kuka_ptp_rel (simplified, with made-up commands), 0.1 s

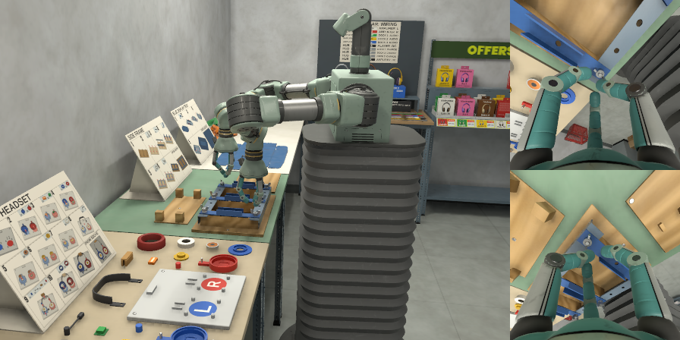R joints 80 41 -96 100 -129 95 24, 497 -216 100, 0 0 -100, -99 -12 0, 19, tips 0 -9 143, 16 9 147, -25 -2 146. L joints 93 28 -117 126 -126 80 -43, 367 110 102, 0 0 -100, -49 -87 0, 21, tips 0 10 143, 26 1 147, -16 -9 146. Torso joints 433. Base. Camera 275 1729 702, 5 -96 -29, -100 -6 1

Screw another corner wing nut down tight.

R: PTP_REL {A1 0.91, A2 -0.69, A3 -1.48, A4 1.49, A5 0.40, A6 -0.43, A7 -6.15}
R: GRIP(22.0)
R: SET_thumb({thumb_x 0.0, thumb_y -1.2, thumb_z 1.2})
R: SET_middle({middle_x 0.8, middle_y 1.5, middle_z 0.8})
L: PTP_REL {A1 -1.24, A2 0.18, A3 1.97, A4 -1.66, A5 -0.36, A6 1.77, A7 8.02}
L: GRIP(22.1)
L: SET_index({index_x -1.3, index_y -0.5, index_z 0.6})
